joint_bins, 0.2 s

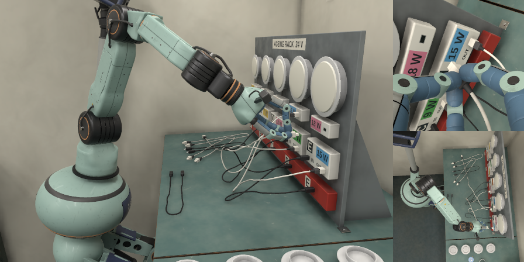R joints 50 12 97 -107 -42 -86, 506 -373 1035, 79 -9 -60, -59 12 -80, 4, tips 0 -5 141, 12 2 144, -12 2 145. Torso joints 128. Base. Camera 247 -1053 1252, 6 96 -29, 100 -7 -4

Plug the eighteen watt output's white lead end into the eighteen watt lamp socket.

126 144 100 119 113 125 0 128 128 128 128 128 128 128 128 128 128 128 128 128
